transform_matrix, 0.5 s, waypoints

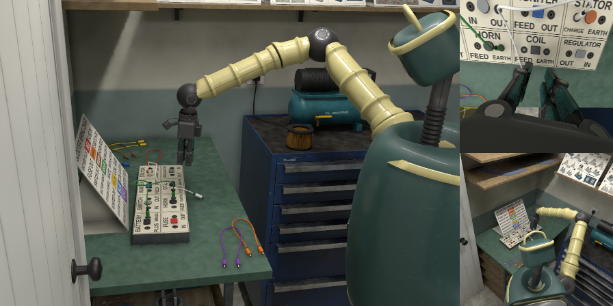R 829 -189 145, 6 3 -100, 37 -93 -1, 26. Base. Camera 31 1132 813, 39 -84 -38, -90 -44 4
matrix: 0.927 0.370 0.057 0.829 0.368 -0.929 0.034 -0.189 0.066 -0.010 -0.998 0.145; gripper: 0.026
base: 0.000 0.000 0.000

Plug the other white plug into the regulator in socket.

matrix: 0.985 0.170 -0.001 0.810 0.170 -0.985 0.007 -0.185 0.000 -0.007 -1.000 0.120
